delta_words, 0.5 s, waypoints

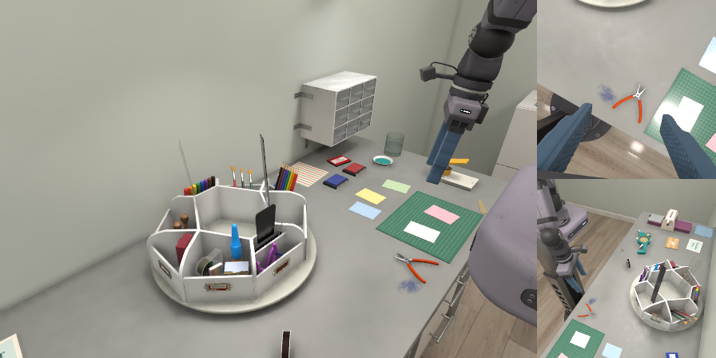R 362 365 667, -15 99 1, 38 5 92, 84. Camera 666, -1 50 87, 100 1 0

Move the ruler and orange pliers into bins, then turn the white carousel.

R right 53 down 95 near 18 tipnear 1 cw 13 tipright 8 open 18
